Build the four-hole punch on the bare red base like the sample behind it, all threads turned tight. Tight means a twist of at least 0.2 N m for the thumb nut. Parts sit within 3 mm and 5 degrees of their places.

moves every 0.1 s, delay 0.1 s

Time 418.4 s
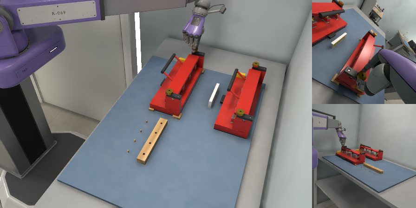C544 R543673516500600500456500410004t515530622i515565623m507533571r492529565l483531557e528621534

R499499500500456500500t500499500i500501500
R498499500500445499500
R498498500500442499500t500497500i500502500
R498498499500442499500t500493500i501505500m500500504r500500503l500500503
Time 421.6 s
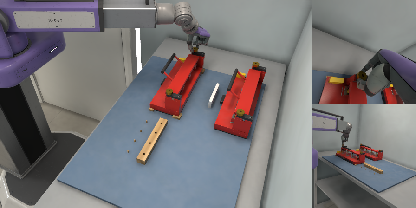C544 R543673516499600500582501558003t515531621i516565623m506533580r492530572l484531563e500621491

R498499500499558500500t502510497i501486497m500499496r500499496l500499496
R498499500499558499500t502506498i502489498m500499496r500499496
R499499500499558499500t501505499i501490498m500499496r500499496l500501498
R499499500499558500500t501503499i501493499m500500497r500500497l500501500
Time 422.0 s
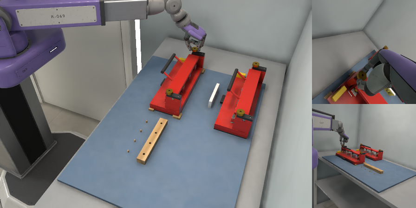C544 R543673516499600502598501481003t515531621i516566623m507532575r492528568l483530559e491621507

R499499500499558501500t500503499i500494499m500501499r500501499l500501502
R498499500498558501500t500503499i500495499m500501502r499501501l500500504
R498499501498558501500m500501504r499501502l500500505
R499499501499558501500t501505499i501493499
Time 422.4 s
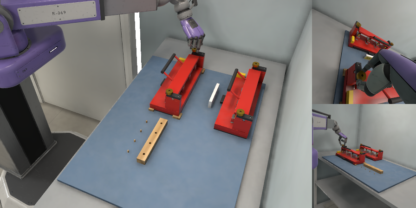C544 R543673516500600502554501416005t515529622i515565623m507533575r492529568l483531560e499621525

R499499501499558501500t501507499i501492499m500500501r500500499l501500501
R499499501499558502500t501507498i501491498m500500498r500500497l501500499
R499499501499554502500i501492498m500500497r500500496
R499499501500536502500t501505499i501494499m500500498r500500497
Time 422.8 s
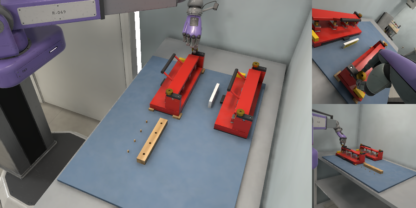C544 R543673516501600501477501403004t515529622i515565623m507533576r492529569l483531561e519621534

R499499500500515501500t501509498i501489498
Rt502518494i503479495m500500501r500500499l501500501
R499499500t504528488i506468489m500500499r500500498
Rt503522491i504476492m500499497r500500496l501500499
